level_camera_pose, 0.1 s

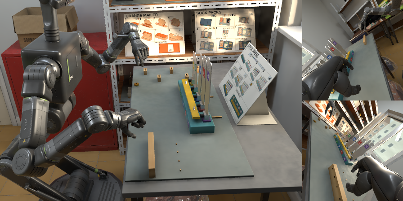R -76 654 953, 40 89 21, 56 -42 71, 22, tips 15 21 124, 15 73 126, 6 43 74, -10 40 66, -22 39 59. L -85 629 1556, 12 96 -26, -39 29 87, 34, tips 15 -13 124, 16 -81 126, 7 -43 74, -10 -40 66, -22 -39 60. Base. Camera 807, -2 48 87, 100 4 0
R481664488540589521556458571022t500500500i500500500m500500500r500500500l500500500 L479657639512596474461529587034t500500500i500500500m500500500r500500500l500500500 B500500500

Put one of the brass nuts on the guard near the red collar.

Rr500500499 L476665644525595481480524595034
